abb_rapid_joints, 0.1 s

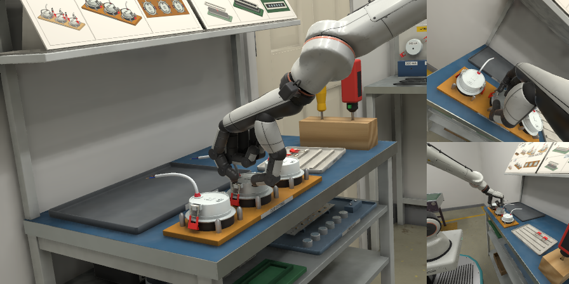R joints -31 -18 134 -38 27 37, 499 225 57, 12 6 -99, 97 21 13, 12, tips 24 43 154, 24 91 157, 9 62 105, -14 58 94, -30 56 85. Torso joints 287. Base. Camera -223 966 372, 72 -66 -22, -69 -72 -9
MoveAbsJ [-30.8,-17.8,134.0,-38.4,26.7,37.3], vmax, fine, tool0;
g_MoveTo 11.8;
Set_thumb [24.2,43.3,154.5];
Set_index [24.3,91.1,157.4];
Set_middle [9.3,61.9,105.0];
Set_ring [-13.8,57.6,93.8];
Set_little [-30.1,55.6,84.7];
Set_torso [287.4];
Set_base [0.0,0.0,0.0];

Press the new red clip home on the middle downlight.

MoveAbsJ [-29.9,-19.5,131.9,-40.4,32.8,37.7], vmax, fine, tool0;
g_MoveTo 11.3;
Set_thumb [24.2,43.8,154.4];
Set_index [24.1,90.5,157.4];
Set_middle [9.2,61.9,105.1];
Set_ring [-13.9,57.6,93.4];
Set_little [-29.7,55.6,84.8];
Set_base [-0.1,0.1,0.0];
